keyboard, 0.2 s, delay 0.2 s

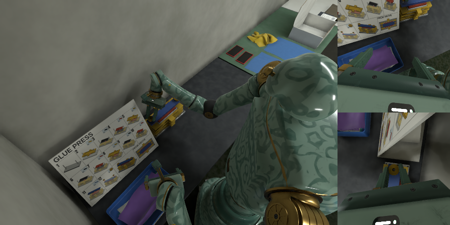R -94 870 624, -20 87 -45, -91 -1 41, 27. L -25 778 285, -14 78 61, 97 -1 24, 110. Base. Camera 992, 0 80 60, 100 0 0

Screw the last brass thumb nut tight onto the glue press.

R> f2 x10
